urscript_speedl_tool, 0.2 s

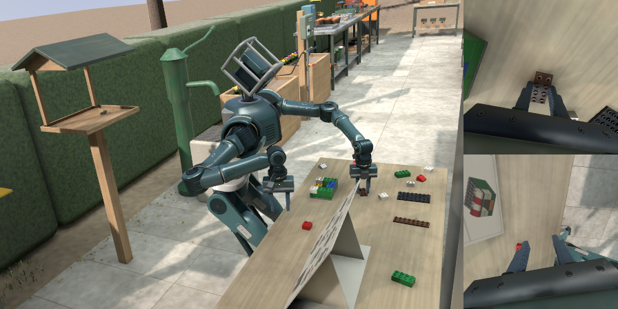R 100 781 1355, 1 100 0, -99 1 15, 46. L 492 903 1651, 0 100 1, 99 0 -12, 31. Base. Camera 917, -4 38 93, 99 10 0

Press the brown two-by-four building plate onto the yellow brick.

speedl(in_tool([0.000, 0.000, 0.000, 0.00, 0.00, 0.00]), a=5) # right
rq_move(149) # right
speedl(in_tool([0.008, -0.051, -0.125, -0.01, 0.00, 0.11]), a=5) # left
rq_move(255) # left
set_base([0.000, 0.000, 0.00])
